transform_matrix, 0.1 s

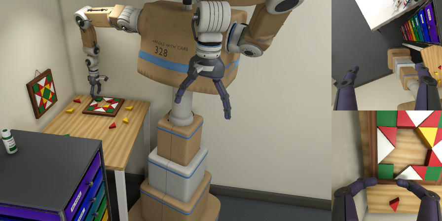R -38 -625 43, 0 -1 -100, 93 37 0, 38, tips 0 -28 130, 0 27 131. L 409 258 480, 0 0 -100, 0 -100 0, 126, tips 0 75 146, 0 -74 147. Base. Camera 983 475 840, -74 -42 -53, -51 86 3
right matrix: -0.366 0.930 0.002 -0.038 0.930 0.366 -0.007 -0.625 -0.007 -0.001 -1.000 0.043; gripper: 0.038; thumb: 0.000 -0.028 0.130; index: 0.000 0.027 0.131
left matrix: 1.000 0.000 -0.003 0.409 0.000 -1.000 0.001 0.258 -0.003 -0.001 -1.000 0.480; gripper: 0.126; thumb: 0.000 0.075 0.146; index: 0.000 -0.074 0.147
base: 0.000 0.000 0.000

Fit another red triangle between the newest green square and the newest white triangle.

right matrix: -0.307 0.952 0.000 -0.015 0.952 0.307 -0.002 -0.659 -0.002 -0.001 -1.000 0.053; gripper: 0.039; thumb: 0.000 -0.027 0.130
left matrix: 1.000 0.000 -0.004 0.409 0.000 -1.000 0.001 0.258 -0.004 -0.001 -1.000 0.480
